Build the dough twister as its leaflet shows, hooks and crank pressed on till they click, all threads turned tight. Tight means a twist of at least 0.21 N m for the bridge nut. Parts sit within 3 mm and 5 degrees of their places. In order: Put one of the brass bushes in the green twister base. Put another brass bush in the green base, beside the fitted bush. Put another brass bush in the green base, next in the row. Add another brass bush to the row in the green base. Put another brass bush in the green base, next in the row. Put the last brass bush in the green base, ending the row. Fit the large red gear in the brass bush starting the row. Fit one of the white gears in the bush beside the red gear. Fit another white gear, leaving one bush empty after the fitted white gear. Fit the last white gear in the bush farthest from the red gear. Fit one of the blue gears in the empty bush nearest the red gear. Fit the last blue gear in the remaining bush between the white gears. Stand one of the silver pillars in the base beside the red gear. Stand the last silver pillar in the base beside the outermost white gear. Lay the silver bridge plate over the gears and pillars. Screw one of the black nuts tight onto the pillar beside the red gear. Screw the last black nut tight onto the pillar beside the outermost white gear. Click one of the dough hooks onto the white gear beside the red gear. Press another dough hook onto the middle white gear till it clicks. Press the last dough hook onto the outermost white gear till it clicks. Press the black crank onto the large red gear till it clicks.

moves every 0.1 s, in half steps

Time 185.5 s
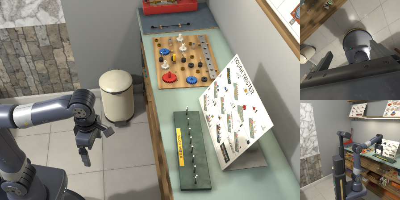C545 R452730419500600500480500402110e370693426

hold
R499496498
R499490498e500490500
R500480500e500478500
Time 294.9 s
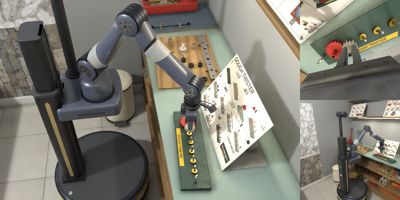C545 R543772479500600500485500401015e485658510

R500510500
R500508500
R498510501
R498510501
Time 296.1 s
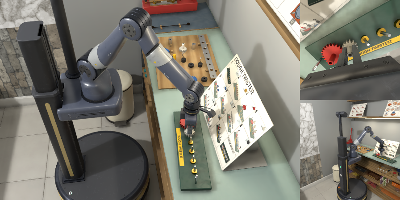C545 R543778479500600500485500401015e488661509

hold
R498502501500500500511
hold
R500500500
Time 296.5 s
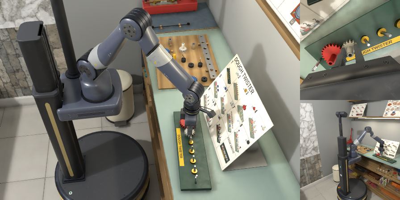C545 R543779479500600500485500401025e489661509

hold
R498486501
R498462501
R499436505
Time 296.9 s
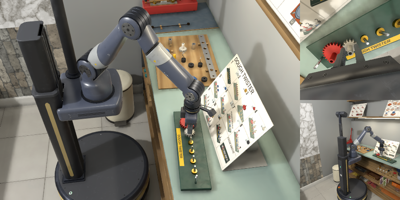C545 R543775479500600500485500401026e487659510

R499414514
R498426540
R498460577500498500500
R501492601500496500500
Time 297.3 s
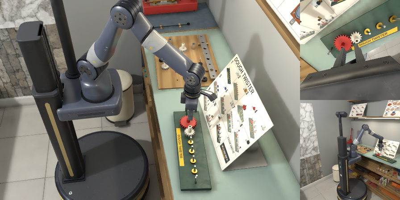C545 R543762485501600500485500401026e480652517

R502504607
R500506608500498500500
R500504608502496499500
R502506607502496499500
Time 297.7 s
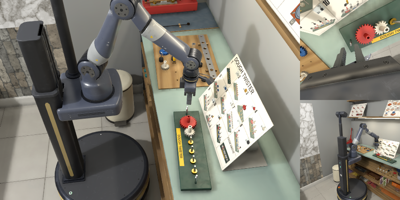C545 R544762512501600499488499401026e479649527

R500506608503496501500
R500506608
R501504606500498500500
R502506607500496500500
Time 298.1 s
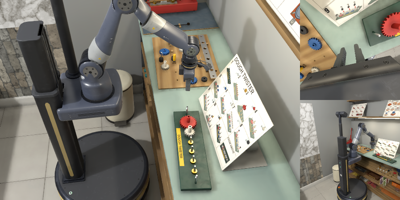C545 R544764535500600499490499401026e479649537

R502506607
R502504607502496499500
R500504608502496499500
R500504608
